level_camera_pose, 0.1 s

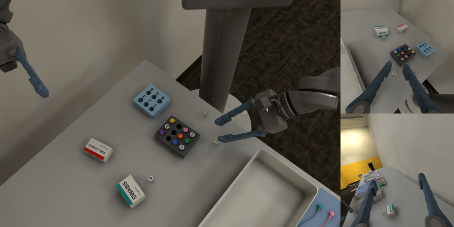R -334 427 253, 40 7 -91, -92 7 -40, 124. L 113 682 304, -77 64 -5, -10 -3 100, 34. Camera 790, -4 88 47, 100 5 0
R416607313540507409408507460124 L528670326423564495490497600034

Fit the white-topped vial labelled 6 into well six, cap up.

R416607313540507409409507460124 L527676325427569495492500600034
